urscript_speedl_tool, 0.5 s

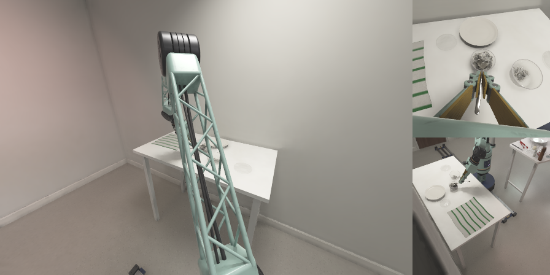R -82 479 978, 43 84 33, 60 0 -80, 6. Base. Camera 1474, 0 39 92, 100 0 0

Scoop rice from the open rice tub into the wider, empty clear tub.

speedl(in_tool([-0.021, 0.087, -0.043, -0.04, 0.35, 0.05]), a=5)
rq_move(255)
set_base([0.000, 0.000, 0.000])
